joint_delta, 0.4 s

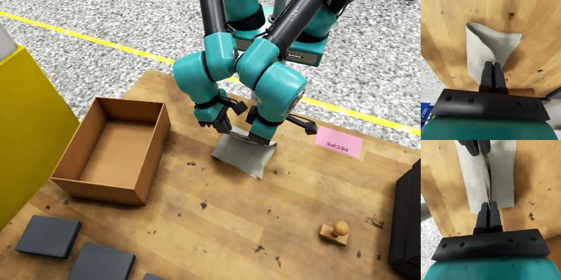R joints -21 57 67 3 54 -68, 743 34 82, 1 39 -92, 100 -6 -1, 3. L joints -12 51 71 -12 62 -75, 752 140 98, -1 -15 -99, 100 -6 0, 3. Camera 1165 209 671, -51 -27 -82, -39 92 -5

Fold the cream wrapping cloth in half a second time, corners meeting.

R508574397461536525497 L526577388534522438502
